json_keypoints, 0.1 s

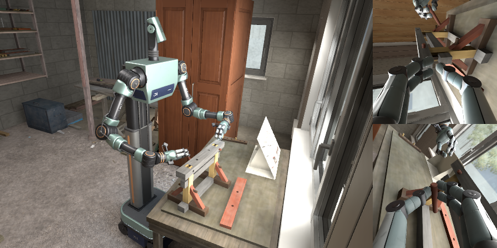R 421 -164 201, 39 90 -17, 62 -13 77, 6, tips 0 -13 145, 12 10 147, -12 10 147. L 507 66 239, 16 -95 -26, -1 26 -97, 3, tips 0 10 146, 12 -10 147, -12 -10 146. Base. Camera 1073 -1170 915, -50 77 -40, 83 56 3
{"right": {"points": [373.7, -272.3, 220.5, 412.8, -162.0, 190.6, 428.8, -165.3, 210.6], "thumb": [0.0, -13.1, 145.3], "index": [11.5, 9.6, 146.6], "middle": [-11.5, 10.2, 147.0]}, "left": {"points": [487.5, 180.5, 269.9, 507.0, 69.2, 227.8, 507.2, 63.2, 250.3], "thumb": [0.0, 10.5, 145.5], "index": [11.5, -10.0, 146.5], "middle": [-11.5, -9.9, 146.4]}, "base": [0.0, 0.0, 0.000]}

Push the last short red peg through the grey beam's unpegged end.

{"right": {"points": [374.0, -274.3, 221.7, 414.7, -164.4, 193.9, 426.9, -166.8, 209.5], "thumb": [0.0, -2.6, 140.9], "index": [11.5, 1.8, 143.7], "middle": [-11.5, 1.3, 143.7]}, "left": {"points": [487.8, 181.8, 269.5, 507.3, 70.4, 227.6, 507.4, 64.4, 250.0], "thumb": [0.0, 10.8, 145.6], "index": [11.5, -9.1, 146.1], "middle": [-11.5, -9.5, 146.0]}}
